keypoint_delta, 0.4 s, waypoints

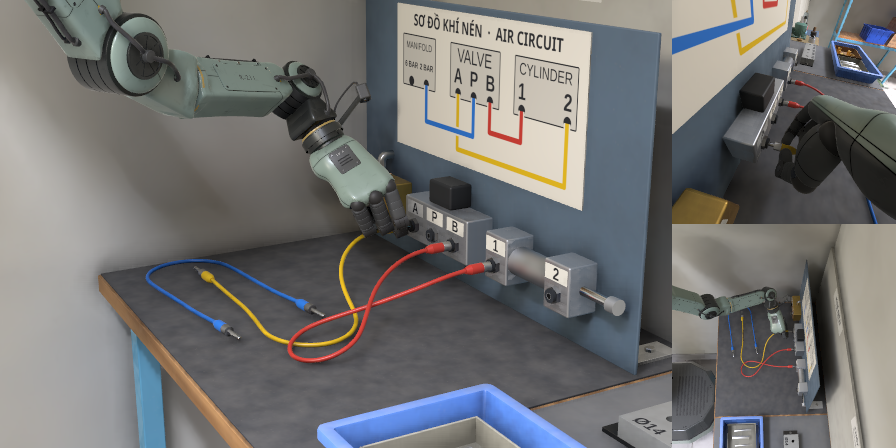R 79 482 1534, 37 90 24, 38 9 -92, 0, tips 19 43 128, 24 68 132, 8 54 76, -14 52 67. Base. Camera 556, 0 29 96, 100 2 0

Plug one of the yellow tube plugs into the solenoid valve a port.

R514496512498500504502500496t507523486i506476482m500500500r500499501 B500500500
